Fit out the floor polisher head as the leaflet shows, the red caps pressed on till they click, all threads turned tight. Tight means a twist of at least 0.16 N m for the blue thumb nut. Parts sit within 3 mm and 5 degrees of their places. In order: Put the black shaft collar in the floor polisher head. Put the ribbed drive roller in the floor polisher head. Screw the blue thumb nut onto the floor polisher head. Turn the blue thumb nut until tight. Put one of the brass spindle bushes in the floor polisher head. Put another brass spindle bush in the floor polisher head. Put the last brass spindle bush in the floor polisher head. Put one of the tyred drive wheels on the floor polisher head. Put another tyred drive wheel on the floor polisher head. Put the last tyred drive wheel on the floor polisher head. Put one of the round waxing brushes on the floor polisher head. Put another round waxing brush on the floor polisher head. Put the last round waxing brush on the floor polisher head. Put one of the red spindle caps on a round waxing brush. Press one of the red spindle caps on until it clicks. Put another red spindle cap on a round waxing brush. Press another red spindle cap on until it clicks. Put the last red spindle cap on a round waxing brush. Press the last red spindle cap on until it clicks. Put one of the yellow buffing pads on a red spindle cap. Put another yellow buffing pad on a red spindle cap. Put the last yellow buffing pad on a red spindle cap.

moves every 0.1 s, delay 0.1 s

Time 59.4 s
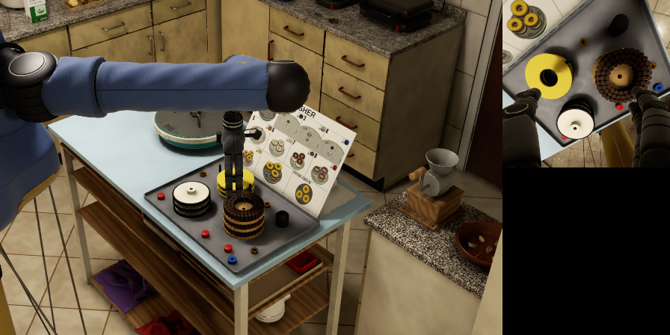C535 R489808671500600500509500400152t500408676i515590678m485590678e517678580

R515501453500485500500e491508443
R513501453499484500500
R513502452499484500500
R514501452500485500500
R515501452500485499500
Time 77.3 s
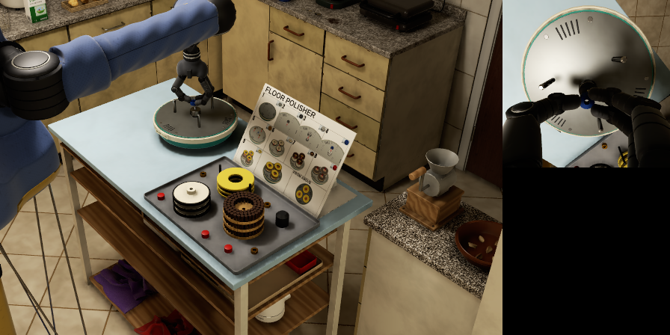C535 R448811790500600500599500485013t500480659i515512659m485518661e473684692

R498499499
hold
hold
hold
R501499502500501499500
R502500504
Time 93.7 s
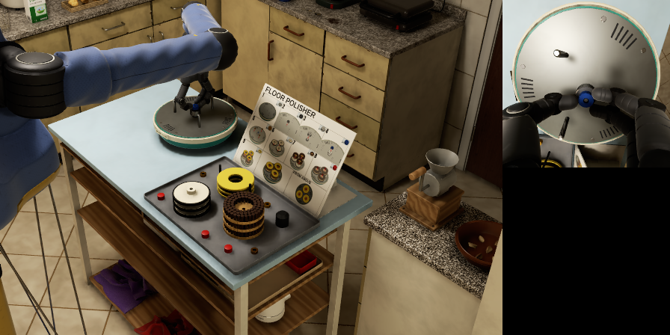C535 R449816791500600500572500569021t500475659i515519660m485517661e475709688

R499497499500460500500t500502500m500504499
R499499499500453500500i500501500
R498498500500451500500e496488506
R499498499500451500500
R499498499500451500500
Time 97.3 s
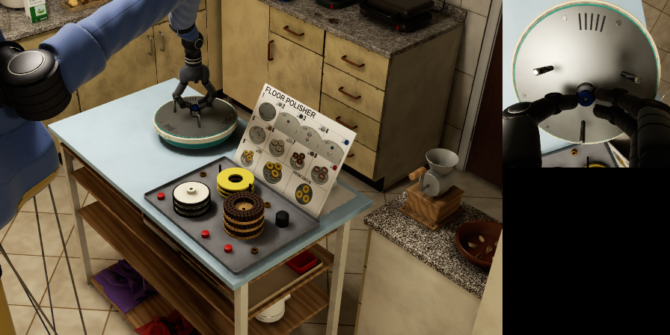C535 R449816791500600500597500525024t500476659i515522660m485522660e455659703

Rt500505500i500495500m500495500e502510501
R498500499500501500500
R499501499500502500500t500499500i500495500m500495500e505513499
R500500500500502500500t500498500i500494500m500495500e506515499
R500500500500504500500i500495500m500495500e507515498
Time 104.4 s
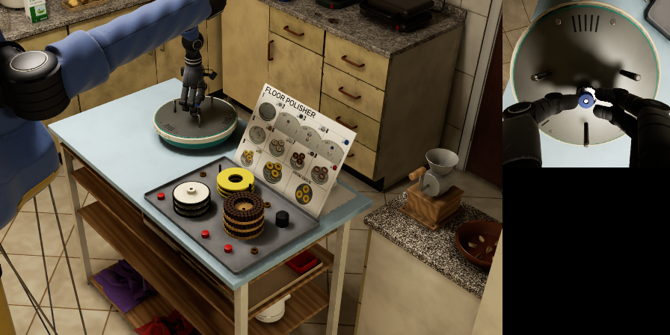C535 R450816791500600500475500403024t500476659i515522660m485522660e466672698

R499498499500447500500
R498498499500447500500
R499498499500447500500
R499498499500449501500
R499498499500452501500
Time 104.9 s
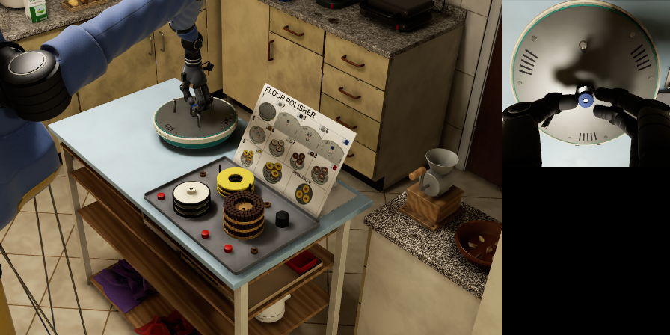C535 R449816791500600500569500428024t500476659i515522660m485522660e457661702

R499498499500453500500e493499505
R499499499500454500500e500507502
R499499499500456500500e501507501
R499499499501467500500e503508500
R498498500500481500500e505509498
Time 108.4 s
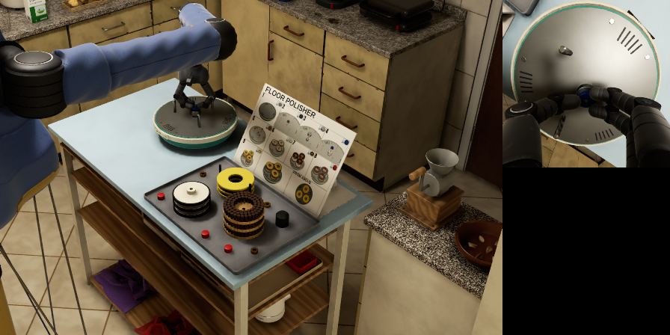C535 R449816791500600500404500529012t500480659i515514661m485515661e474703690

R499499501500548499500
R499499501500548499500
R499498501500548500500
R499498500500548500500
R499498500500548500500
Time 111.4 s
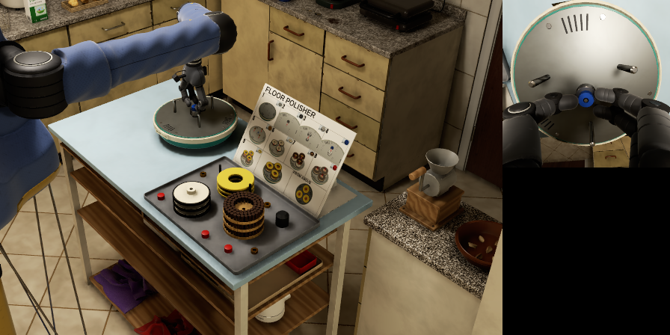C535 R449816791500600500440500580023t500476659i515522660m485522660e474696691

R499498499500450500500
R498497499500449500500
R498498499500448500500
R499499499500449500500
R499499499500449500500e491484508
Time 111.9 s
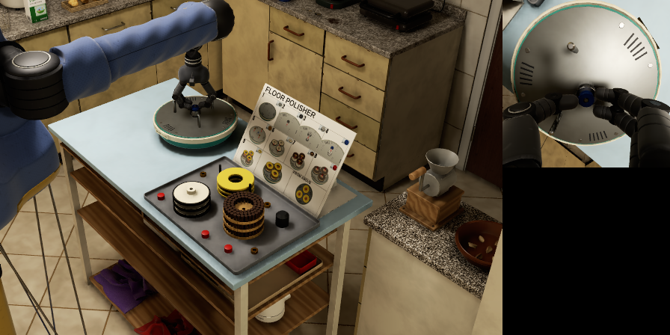C535 R449816791500600500400500496023t500476659i515522660m485522660e472687694

R499498500500449500500
R498497500500449500500
R498498499500448501500e488483509
R500498499500447501500
R499498499501446500500
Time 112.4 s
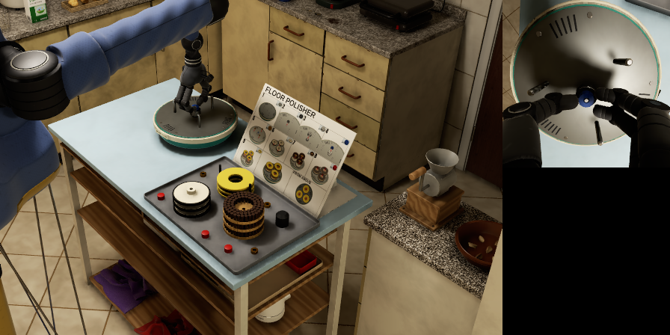C535 R449817791500600499447499415023t500476659i515522660m485522660e467676697

R498498499501447500500
R499498499500461500500
R499498499500478500500e498506503
R499498500500491500500
hold
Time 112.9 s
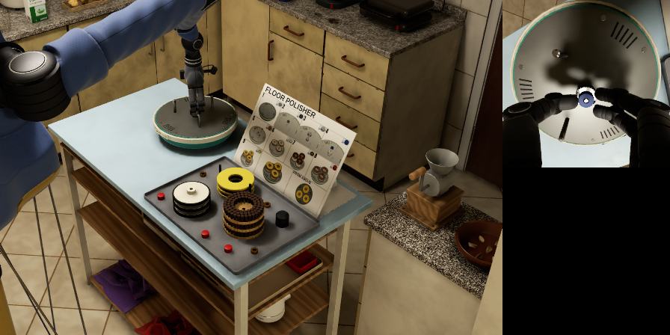C535 R449816791500600500524500403023t500476659i515522660m485522660e463669699

R498500499500500500500
R498499499
Rt500502500i500497500m500498500
R498498499t500505500i500495500m500495500
R497499499500501500500i500495500e502512500
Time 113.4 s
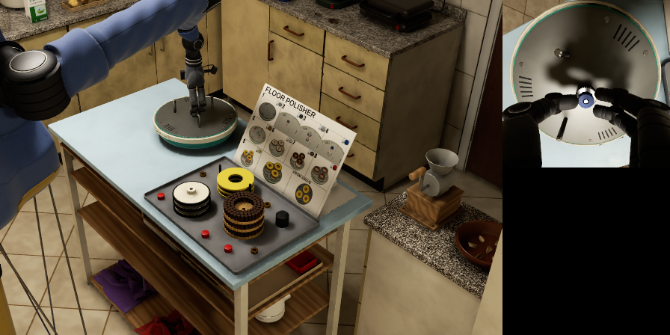C535 R450816791500600500526500403022t500477659i515522660m485522660e464670699

R497500499500502500500t500499500i500495500m500495500
R498500498500502500500i500495500m500495500
R499499498500505500500i500495500m500495500
R499499499500509499500i500501500m500495500
R498499500500524499500m500495500
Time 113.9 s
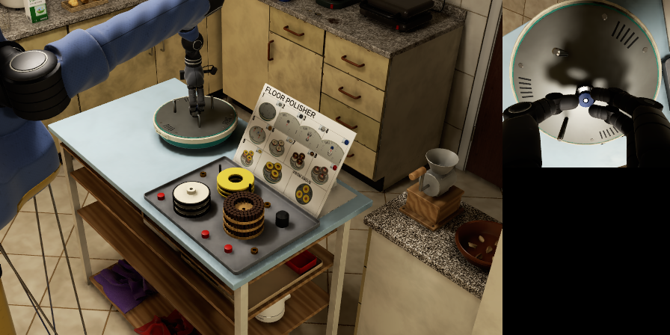C535 R449817791500600500521500402015t500477659i515515661m485514660e466672698

R498499500500540500500t500504499i500498499m500499499
R499499500500548500500t500508496i500493497m500495496
R499499500500550500500t500512494i500489495m500492494
R499499500500550499500t500513494i500488494m500489494e505522498
R499499500500550499500
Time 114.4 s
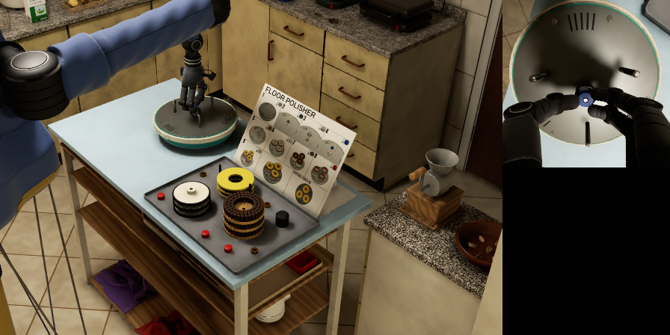C535 R449817791500600500452500412013t500478658i515515660m485513661e470681695

R499499500500550500500
R499499499500550500500t500512493e502519497
R499499499500550500500i500487493
R498499499500550500500
R498499499500550500500
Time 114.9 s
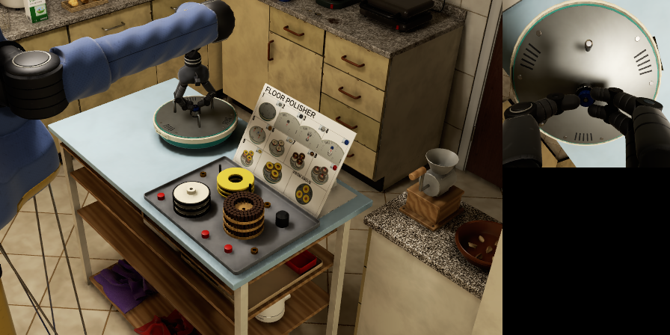C535 R449817791500600500401500488013t500479659i515515661m485513661e473690693

R498499499500550500500
R498499498500550500500e499517501
R498499498500549499500
R497499498500549499500
R497499499500550500500
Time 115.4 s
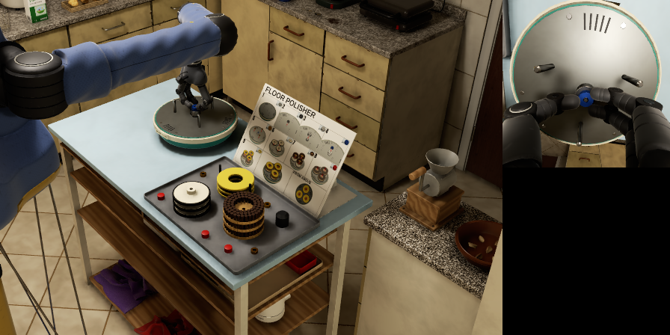C535 R449817791500600500432500573013t500479659i515515661m485513661e474699690

R497499499500550500500e496516501
R497499499500550500500
R498498499500500500500
R500499500t500512494i500489493m500486492
hold
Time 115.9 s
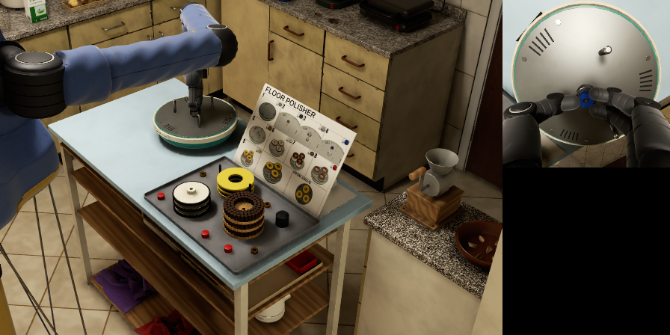C535 R449816791500600500491500600013t500479658i515513661m485516662e475706689

hold
hold
hold
R499500500500503500500e497494504
R499500500500508500500e497488505
R499500500500509499500e496488505
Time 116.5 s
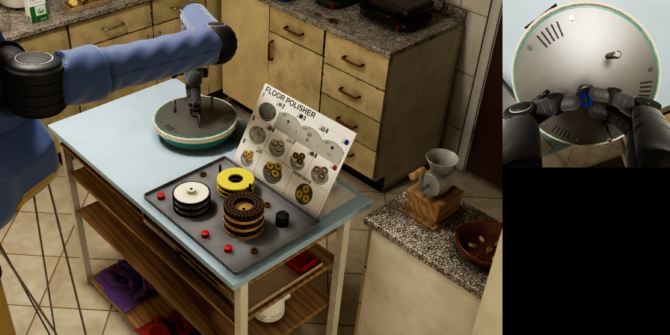C535 R449816791500600500485500599013t500479658i515514661m485515662e474704690

R500500500501509499500e497489506
R500500500501508500500e498491505
R500500500500507500500
Rt500511495i500491494m500485491e496496504
Re496492504
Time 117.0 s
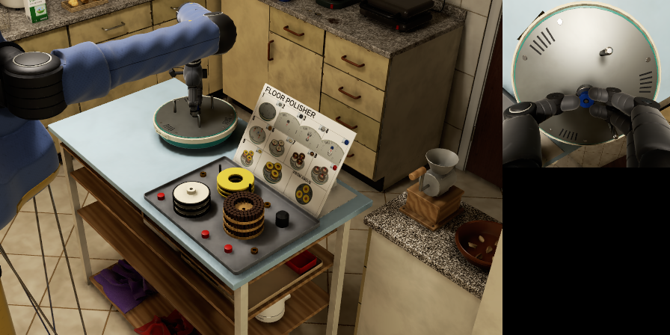C535 R449816791500600500500500600013t500479658i515512660m485516662e474698691

hold
hold
hold
R500499500t500509497i500493496m500488494
Rt500503499i500498499m500496498e497496503
R500498500t500499500i500501500m500501500e497492502
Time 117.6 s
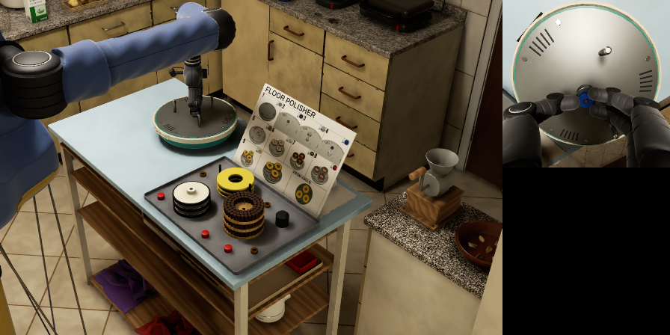C535 R449816791500600500501500600013t500479658i515512660m485516662e473695692

Rt500498500i500503500m500502500e496492504
R501497500t500496500i500504500m500504500
R500497499t500495500i500505500m500505500
R499497499t500498500i500510499m500506499
R499494499t500501500i500510499m500503498
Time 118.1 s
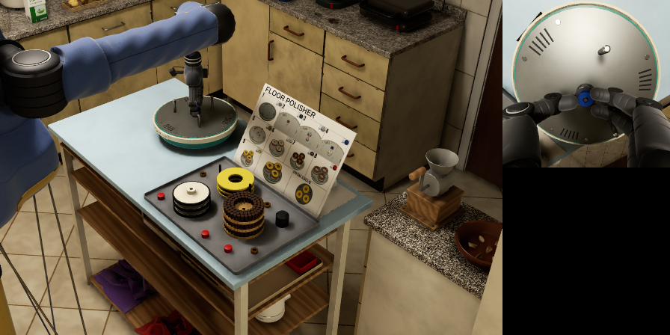C535 R449816791500600500501500600020t500475658i515516660m485520662e473691692

R498490500i500506500
R498486499i500501500
R499479496
R500474493500499500500e505478497
R501478488500495500500i500499500e505472495
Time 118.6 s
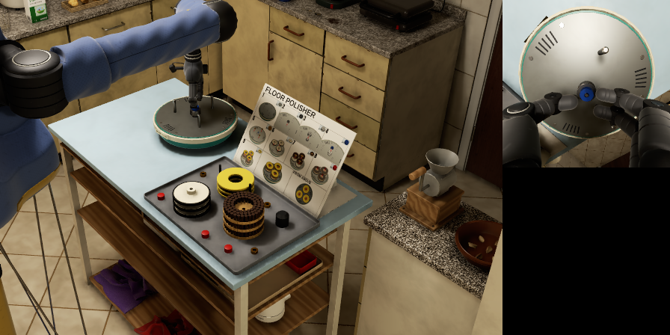C535 R450810790500600500501500600025t500476658i515524660m485523660e475688691

R501485482500489500500e508479491
R502492481500484500500
R503496481499482500500
R502498482499482500500
R501499482500481500500
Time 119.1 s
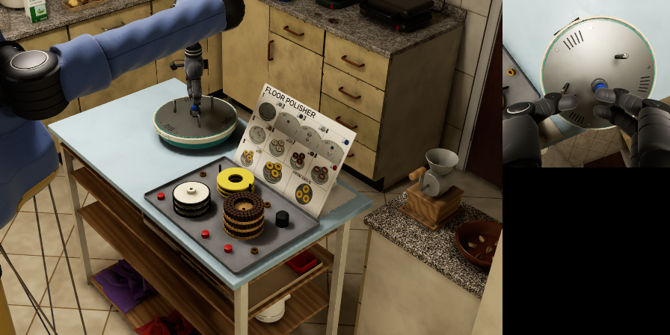C535 R451803782501600501479499598024t500476658i515523660m485523660e480677685

R501501481500481500500
R501501480499482500500
R502501481499482500500
R502502482500481500500
R502503482500481501500
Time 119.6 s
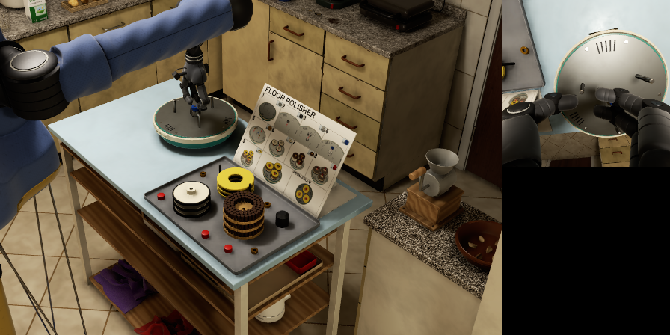C535 R453804772501600501447500585024t500476658i515523660m485523660e486673678

R502503481500481501500
R501503481500482500500
R501503481500482500500
R502503482499481500500
R502503483500481500500
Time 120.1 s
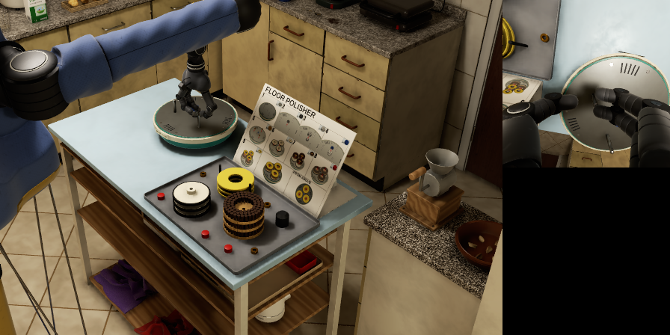C535 R455807762500600501420499560024t500476658i515523660m485523660e491672671

R501504482500482500500
R502505481500482500500
R501505482500481500500e504497493
R501505482500481500500
R501504482500482500500
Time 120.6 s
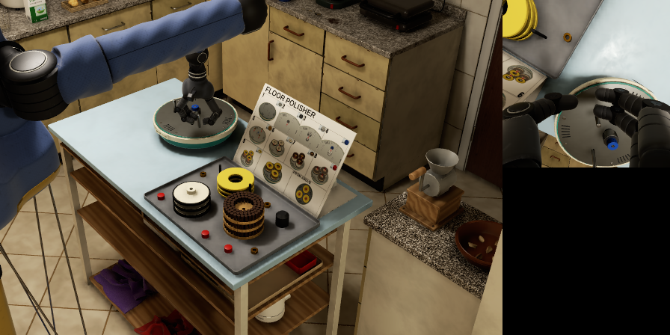C535 R456810752500600501404500528024t500476658i515523660m485523660e494669666

R502505482500482500500
R502505483500481500500
R502506483500481500500e506507491
R501506483500482499500e509514487
R501507483500482500500
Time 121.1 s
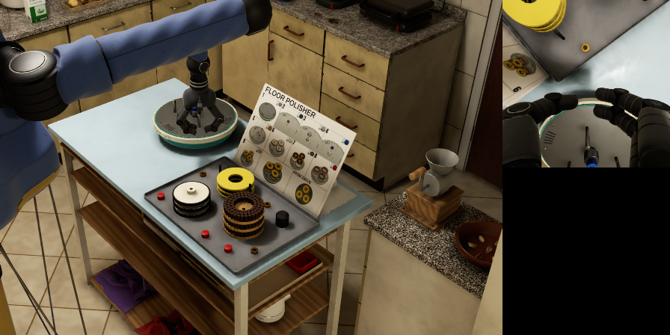C535 R458814743500600501400500493024t500476658i515523660m485523660e498669660

R502507483500481500500
R501507483500481500500
R500508484500482500500e508513487
R501508485500482500500e511525482
R502510484499481499500e510520484
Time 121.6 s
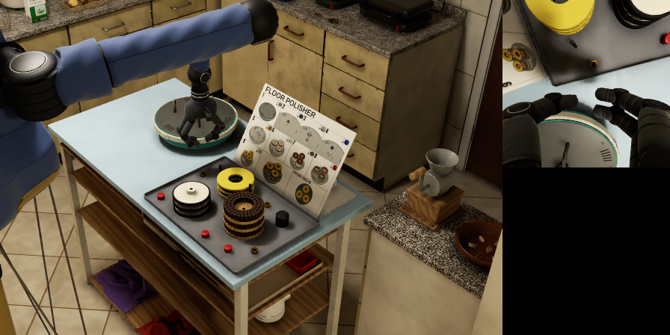C535 R459818734500600501409500458024t500476658i515523660m485523660e502673653

R502510485500481499500e505509491
R500510486500482500500e504508492
R500511487500482500500e507519486
R500512488500483500500e506518488
R501512488500485500500e503512493
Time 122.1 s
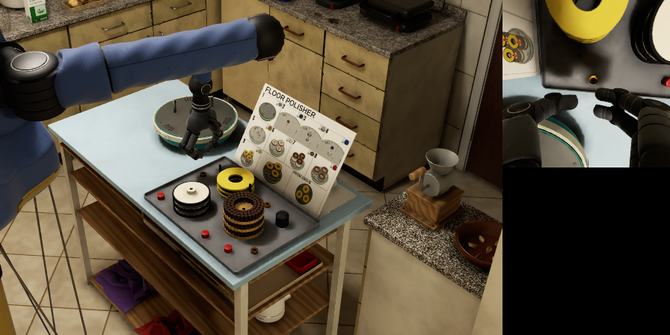C535 R461825727500600501429500429024t500476658i515523660m485523660e506681646

R501516489500490500500e503510497
R500522489
R499520493
R499515496
R499510498
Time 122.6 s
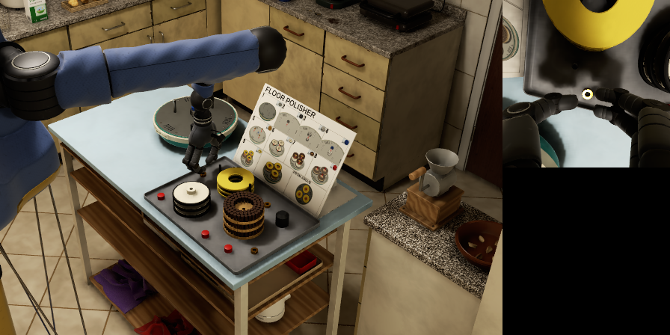C535 R462835721500600500441500419024t500476658i515523660m485523660e507687644

R499506499
hold
R499500499
hold
hold
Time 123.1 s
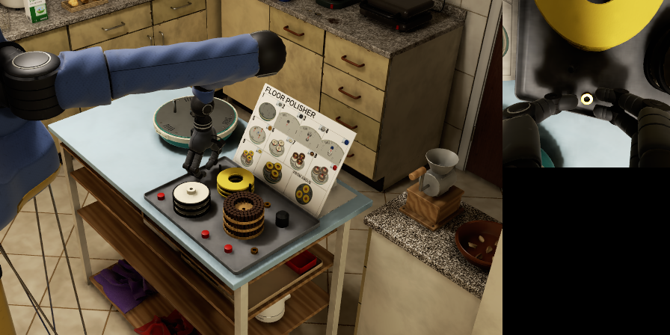C535 R462839721500600500441500419024t500476658i515523660m485523660e507690644

hold
R498500500
R498502500
R498504500
R499504499500499499500
R499503499
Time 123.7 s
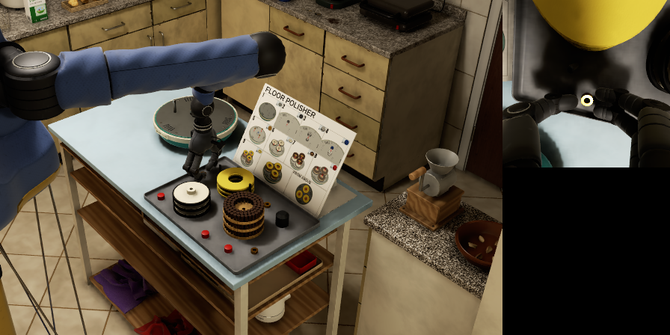C535 R462841721500600500441500419024t500476658i515523660m485523660e506691645

R498501499
R498500500
hold
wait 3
Rt500505500i500495500m500495500
hold
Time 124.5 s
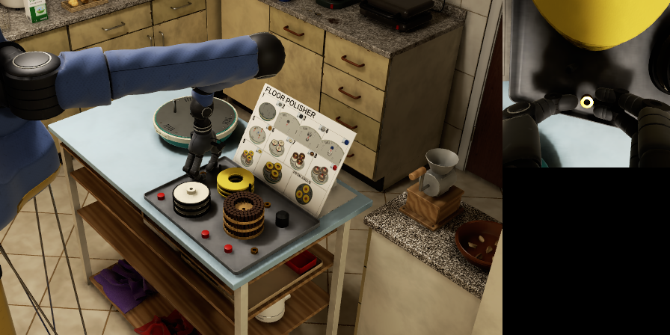C535 R462842721500600500441500419024t500476658i515523660m485523660e506692646

Rm500495500
Rt500503500i500495500m500495500
Rm500495500
Rt500503500i500495500m500495500
Rt500498500i500495500m500500499
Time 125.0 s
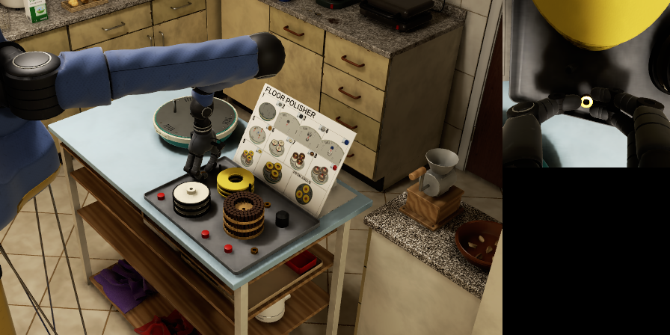C535 R462842721500600500441500419012t500481659i515515660m485516661e506692646

Ri500495500
R499499499i500495500
Ri500495500m500501500
Rt500503500i500500499m500499500
Rt500505500i500498500m500497500
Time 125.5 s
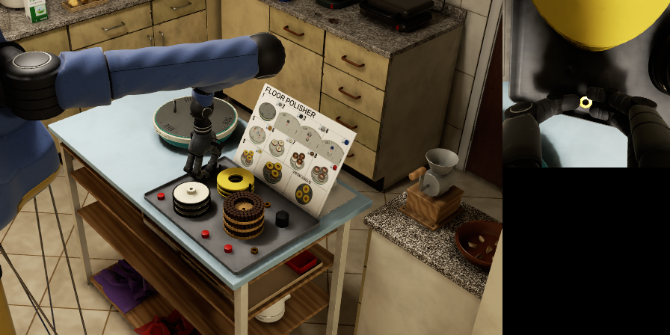C535 R462842721500600500441500419010t500479658i515508660m485516660e506692645

Rt500506500m500496500
Rt500502499i500500501m500499499
Rt500503498i500499499m500497498
Rt500504497i500498498m500495497
hold
Rt500505497i500497499m500494497
hold
Ri500499500
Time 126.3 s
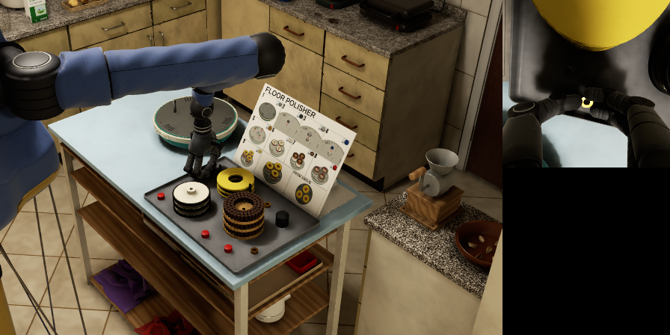C535 R462842721500600500441500419006t500482659i515505658m485517660e506692645

R498498500
R498493500
R499486500
R499477501
R497470503e501483499
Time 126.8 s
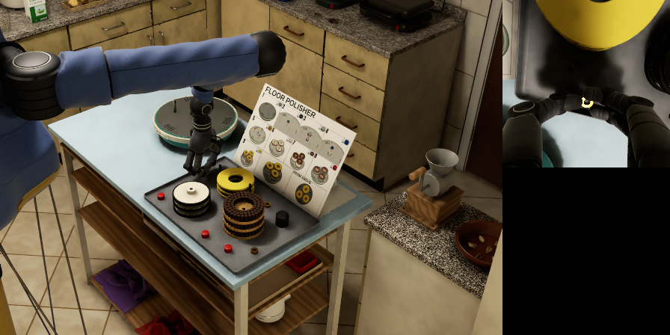C535 R462838721500600500441500419006t500483659i515504658m485517661e506690645

R494463512e498478505
R490461521499501500500e495481512
R486462532e490483522
R483466539499502500500e485483531
R481471544
